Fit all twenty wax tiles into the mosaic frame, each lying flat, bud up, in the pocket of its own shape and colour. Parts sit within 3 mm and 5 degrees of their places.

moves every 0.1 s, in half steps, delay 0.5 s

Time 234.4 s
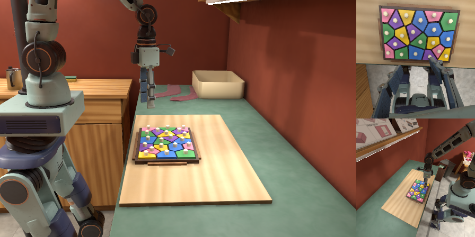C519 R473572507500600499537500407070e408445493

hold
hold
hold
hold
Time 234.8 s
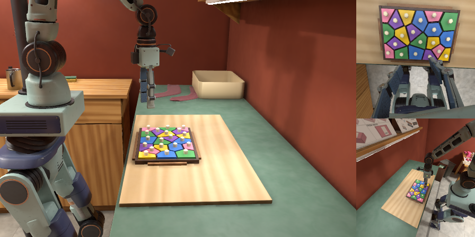C519 R473572507500600499537500407070e408445493

done
